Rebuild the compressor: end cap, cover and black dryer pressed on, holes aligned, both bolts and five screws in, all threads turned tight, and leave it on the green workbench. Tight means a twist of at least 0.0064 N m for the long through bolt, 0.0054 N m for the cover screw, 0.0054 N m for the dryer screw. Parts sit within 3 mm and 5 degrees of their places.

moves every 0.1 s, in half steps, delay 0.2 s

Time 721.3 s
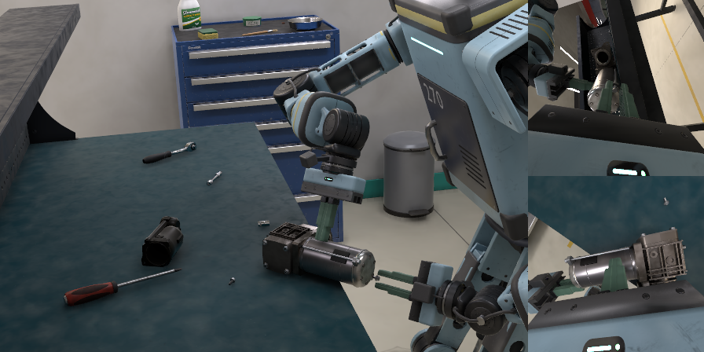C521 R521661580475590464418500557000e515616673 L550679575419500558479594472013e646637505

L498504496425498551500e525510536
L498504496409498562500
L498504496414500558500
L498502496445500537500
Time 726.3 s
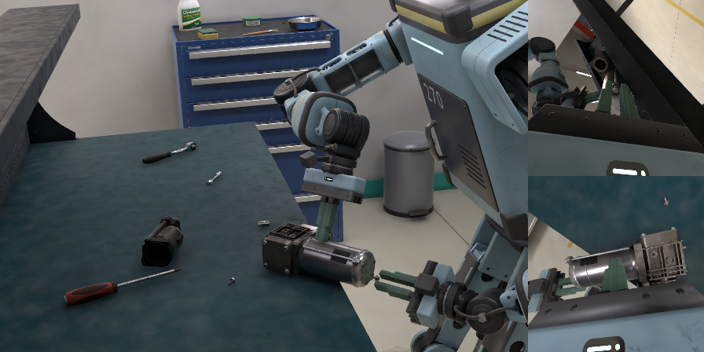C521 R521661580475590464418500557000e515616673 L549680575418499558460573445014e648638509

L500500500515500490486
L498502499465500523500
L498504496426500549500
L498504496410498561500
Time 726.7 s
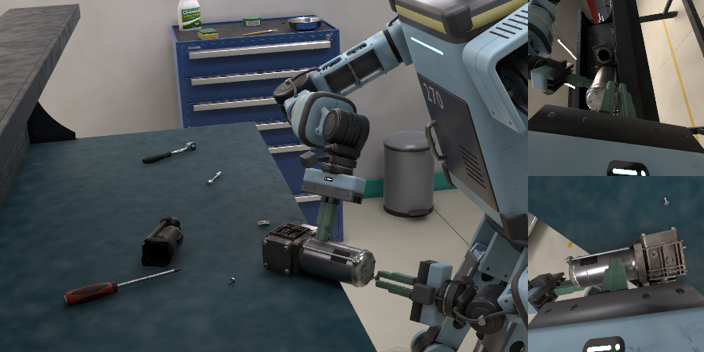C521 R521661580475590464418500557000e515616673 L549679575418499558477592468007e647638507

L498504496411498559500e526510541
L499502497443498536500
L498502499486500508510
L500500500535500477507
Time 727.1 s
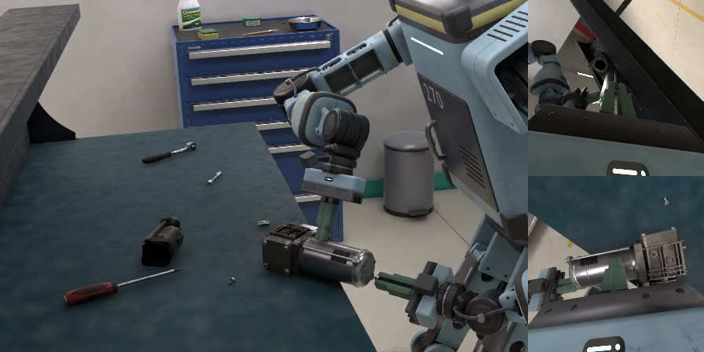C521 R521661580475590464418500557000e515615673 L549680574419499558447540425006e652640514

L502498501575500452500
L499496502592502439500
L497498501587502440500
L500500500555502463500
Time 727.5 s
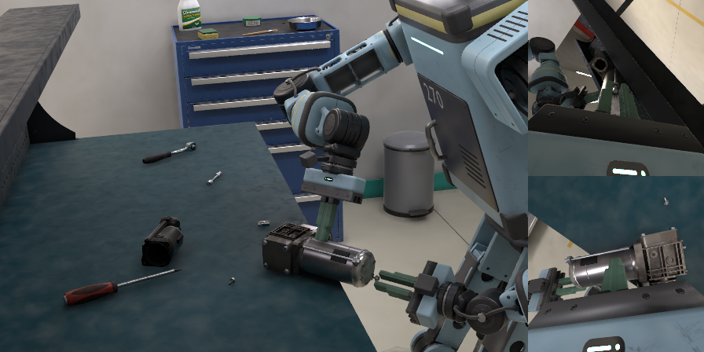C521 R521661580475590464418500557000e515615673 L549680575418499558456565438013e650639511

L500500500515500490486
L498502499465498523500
L498504496426498549500
L498504496410500561500
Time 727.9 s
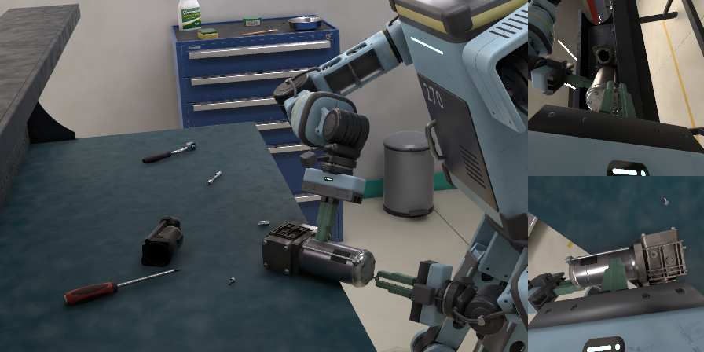C521 R521661580475590464418500557000e515615673 L549679575418499558477592468006e648638508

L498504496412498557500
L498502496446498535500
L498502499481500512500
hold
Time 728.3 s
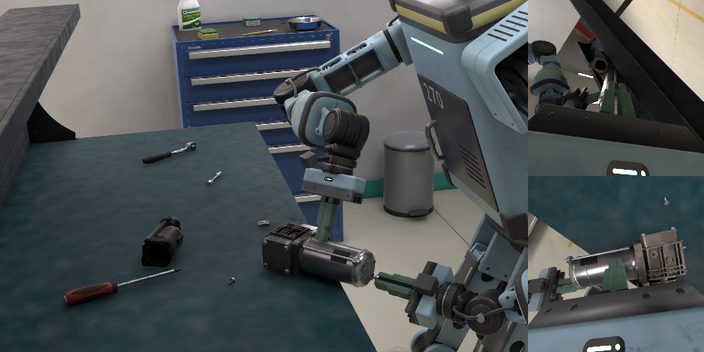C521 R521661580475590464418500557000e515615673 L549680574418499558447541426006e651640513

hold
L502500501540500472510
L501498503578502447507
L501498503591502440500
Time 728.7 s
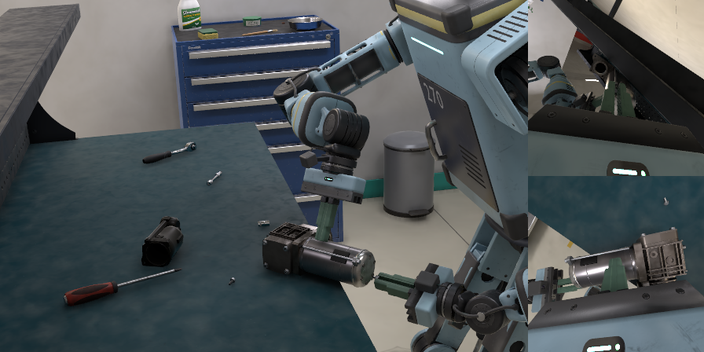C521 R521661580475590464418500557000e515615673 L549680574418499558447541426006e651639512

L500498500585502444500
L500498500555502463500
L498500499515500490486
L498502499465498523500
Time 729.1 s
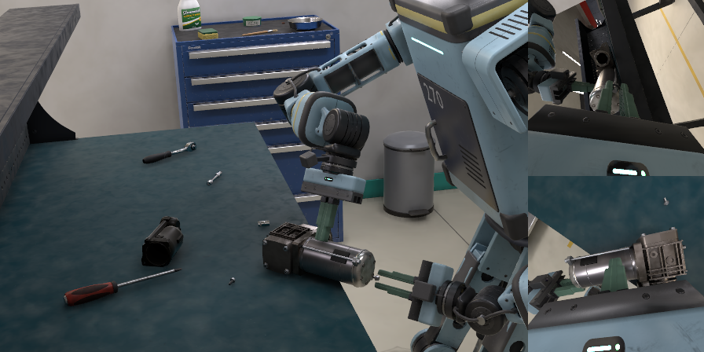C521 R521661580475590464418500557000e515615673 L549679575419499558477593469013e646637506

L498504496426498549500
L498504496410500561500e528510540
L498502496411498559500
L499502497445498537500
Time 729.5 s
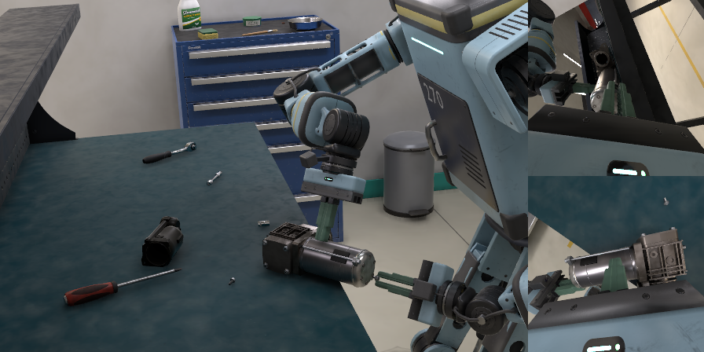C521 R521661580475590464418500557000e515615673 L549680575419499558458570443007e650639511

L498500499487500511510
L500498500535500477507
L501498503575500449500
L501498503592502439500
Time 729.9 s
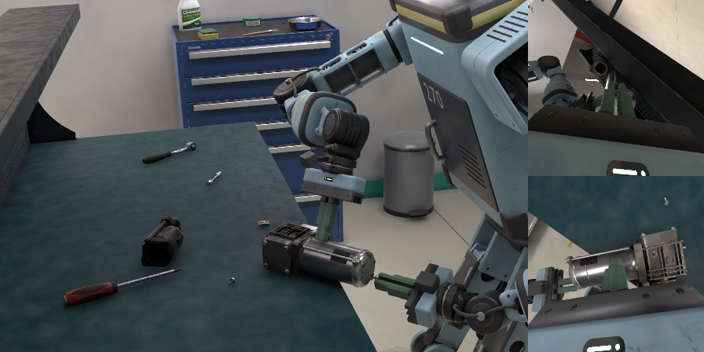C521 R521661580475590464418500557000e515615673 L549680574418499558447541426007e651639513

L501496503589502441500
L500498500557502464500
L498500499515502490486
L498504499465500523500
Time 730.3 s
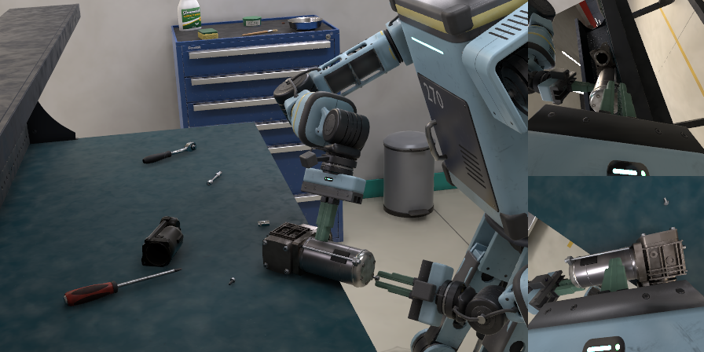C521 R521661580475590464418500557000e515615673 L549679575418499558475590465014e648638508

L498504496426498549500
L498504496409498560500
L498504496411498559500
L499502497445500537500
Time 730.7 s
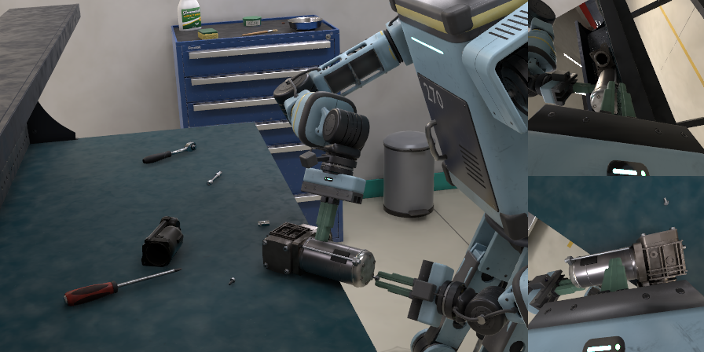C521 R521661580475590464418500557000e515615673 L549680575418499558463578449006e649638510

L500500500488500509510
L500500500535500477507
L501498503574502451500
L499496502591502440500
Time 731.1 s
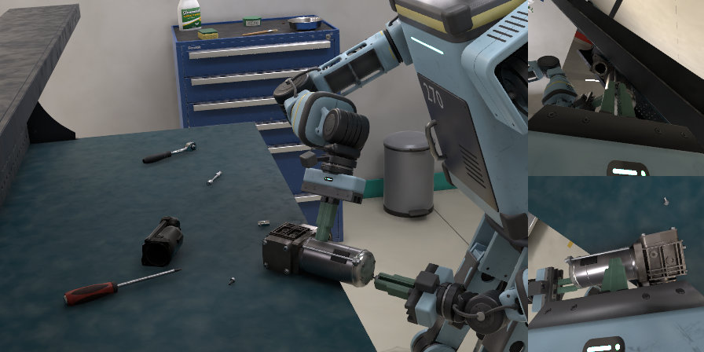C521 R521661580475590464418500557000e515615673 L549680575418499558447542426014e651639513

L500498500589502441500
L500500500556500461500
L498500499513500489486
L498502499465500523500
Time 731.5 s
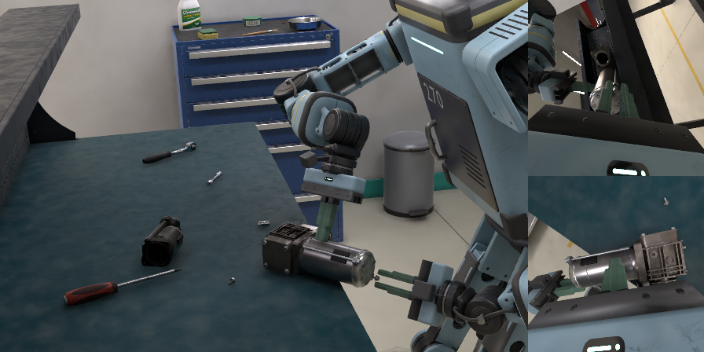C521 R521661580475590464418500557000e515615673 L549679575419499558477593470013e647638506

L498504496425500551500
L498504496410498561500
L498504496414498558500
L499502497445498537500
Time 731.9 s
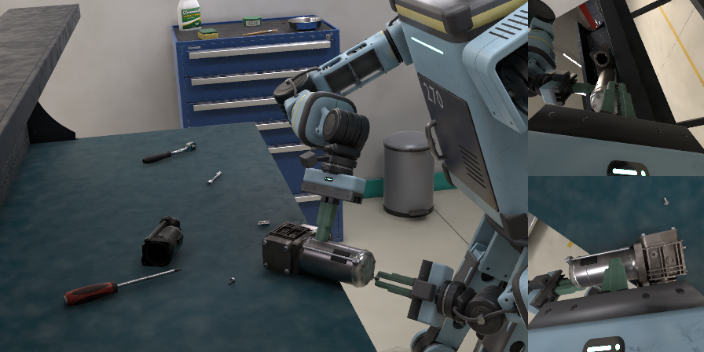C521 R521661580475590464418500557000e515615673 L549680575419499558463577449006e648638509

L498500499485500510510
L500498500535500477507
L502498501575500449500
L501498503591502438500
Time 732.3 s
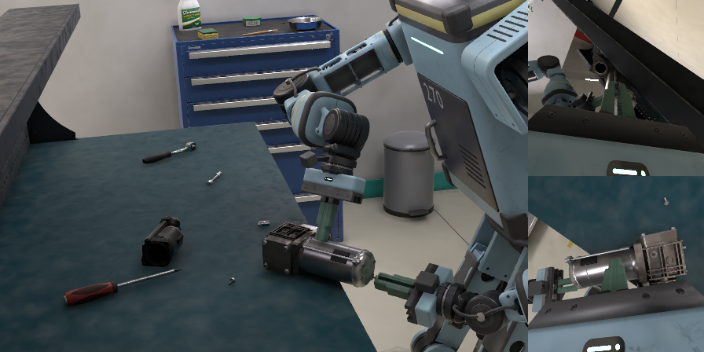C521 R521661580475590464418500557000e515615673 L549680575419499558447542426013e651639512

L499498502588502443500
L498498499557500464500
L499500497515500490486
L498502499465500523500
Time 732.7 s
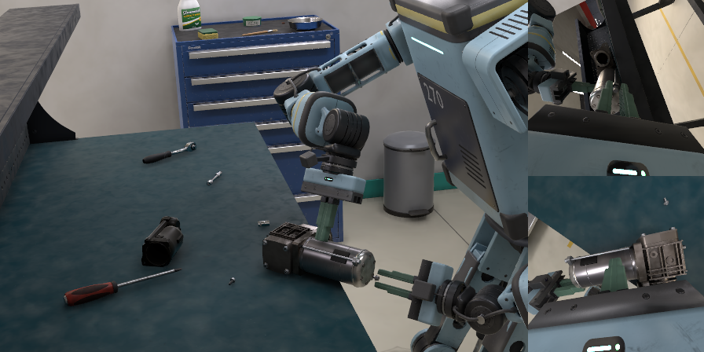C521 R521661580475590464418500557000e515615673 L549679575418499558474590465013e647638507

L497504498426500549500
L498504496409498560500e528510540
L498504496412498557500
L499502497446500535500
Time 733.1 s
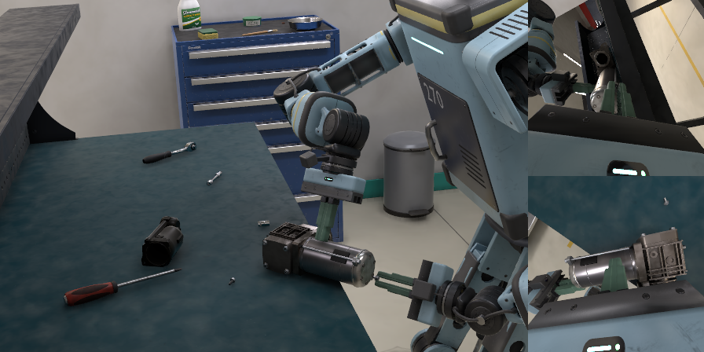C521 R521661580475590464418500557000e515615673 L549680575419499558458570443006e650639511

hold
L500500500499500502500
hold
L500500500508500495510
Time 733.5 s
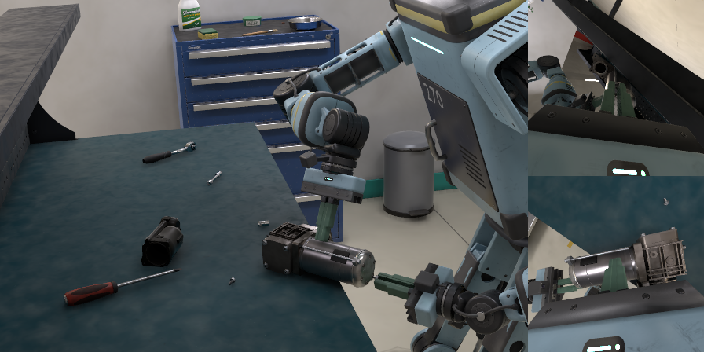C521 R521661580475590464418500557000e515615673 L549680574418499558446537424006e652640514

L500500500539500474507
L501498503574502451500
L499498502589502441500
L500498500585502444500
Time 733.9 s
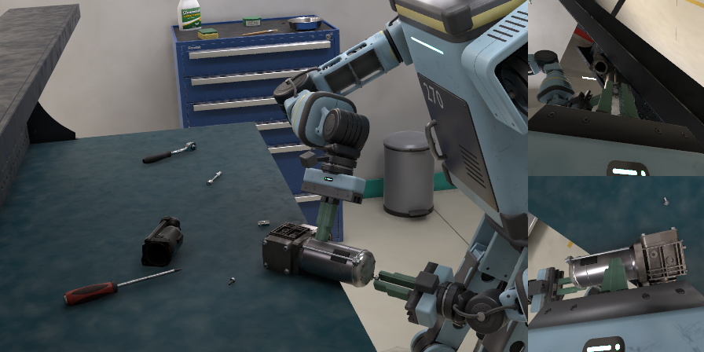C521 R521661580475590464418500557000e515615673 L549680575418499558453558434013e650639511

L500498500554502465500
L498500499515500490486
L498502499465500523500
L497504498426498549500
